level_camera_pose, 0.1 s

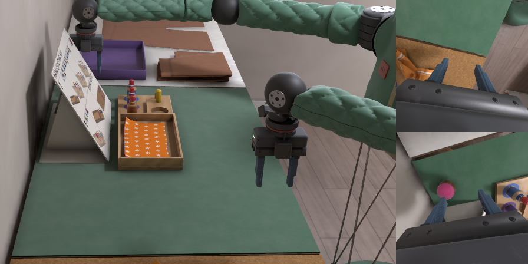R -333 794 2127, 1 100 -1, 99 -1 10, 71. L 211 710 1270, 0 100 0, 99 0 11, 59. Camera 891, 3 43 90, 100 -6 0
R417698782501600499599499510071 L553677568500600500599500511059

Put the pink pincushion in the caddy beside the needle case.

R411700781501600500599499510071
